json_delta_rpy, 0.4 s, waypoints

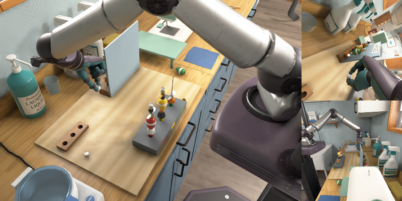R 564 156 1023, -33 -11 -94, 45 -89 -6, 3, tips 15 33 124, 16 58 125, 7 45 66, -10 41 59, -21 40 54. Base. Camera 11 580 1608, 43 -57 -70, -79 -61 0

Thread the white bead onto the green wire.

{"arm": {"position": {"x": 6.7, "y": 4.4, "z": -98.2}, "rotation": {"roll": -3.6, "pitch": 0.5, "yaw": 1.0}, "grip": 0.00, "thumb": {"thumb_x": 1.4, "thumb_y": 6.1, "thumb_z": -1.4}, "index": {"index_x": 0.6, "index_y": -4.7, "index_z": -1.2}, "middle": {"middle_x": 0.0, "middle_y": 0.0, "middle_z": -0.1}, "ring": {"ring_x": -0.2, "ring_y": -0.4, "ring_z": 0.5}, "little": {"little_x": 0.4, "little_y": 0.0, "little_z": 0.0}}}
